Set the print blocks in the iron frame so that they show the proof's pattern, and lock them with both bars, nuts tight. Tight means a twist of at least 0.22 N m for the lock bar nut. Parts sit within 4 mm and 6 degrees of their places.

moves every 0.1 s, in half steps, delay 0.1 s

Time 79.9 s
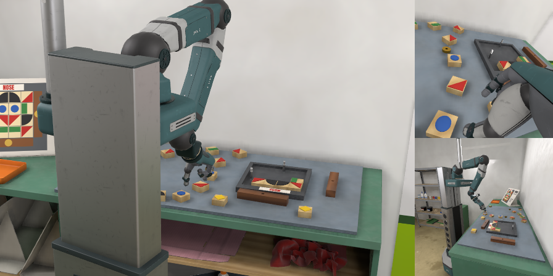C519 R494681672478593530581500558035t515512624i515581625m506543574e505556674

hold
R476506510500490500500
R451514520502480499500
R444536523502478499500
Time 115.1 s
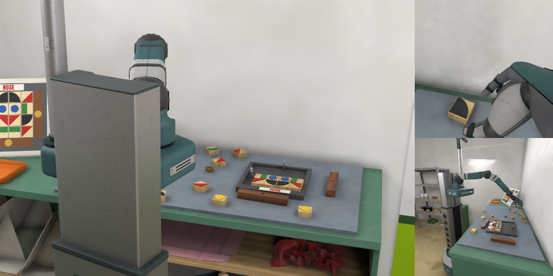C519 R444684794458587524549500587035t515512624i515581626m507544574e460586685

R477554528
R491548512
R499530503
R500512500
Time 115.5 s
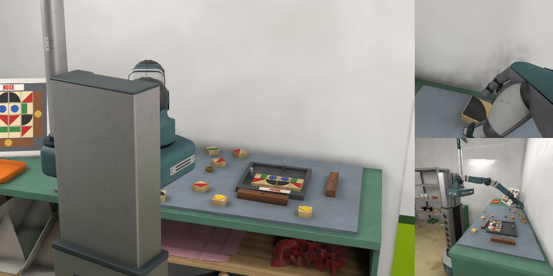C519 R439695800457588522547500588035t515512624i515581626m507544574e458605685

hold
hold
Rt500507500i500494500
R500500500500500500500t500513500i500488500
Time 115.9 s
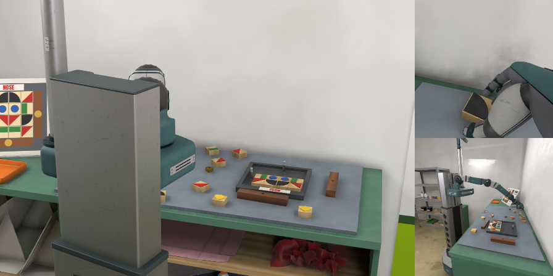C519 R439696800457587523547500588035t515512624i515581626m507544574e458607685

Rt500513500i500488500
Rt500504499i500496499
Rt501504499i501495499m500500497
hold
R501500497499498498500t501507499i501493499m500500497
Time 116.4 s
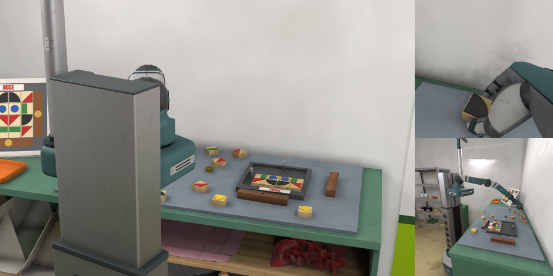C519 R439696800457587523547500588022t515521624i515572625m507544572e458607685

R503500482498494492500t500507499m500500497
R504498465494486487500m500500497
R501498467489474474500m500500497
R497498480487460463500
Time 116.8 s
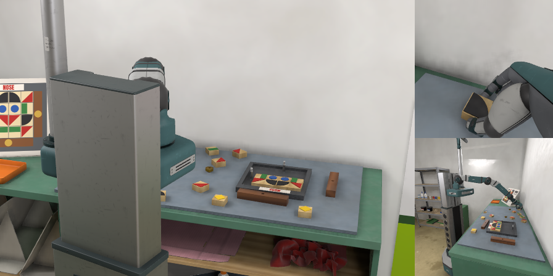C519 R440696795462591518541499591022t515521624i515572626m507544568e458602686

R494500490487452459500
R493498493491448459500
R493498493495448461500
R492500495499448461500
